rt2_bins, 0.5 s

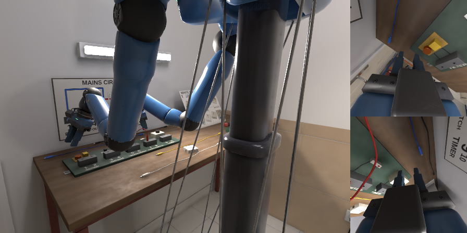R 558 -176 87, 21 -43 -87, 86 -34 38, 28. L 581 216 87, 20 41 -89, -92 -22 -31, 28. Base. Camera -285 513 384, 64 -74 -22, -75 -66 1

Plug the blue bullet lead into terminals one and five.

0 164 120 119 83 172 157 179 169 152 119 175 162 94 179 128 128 128
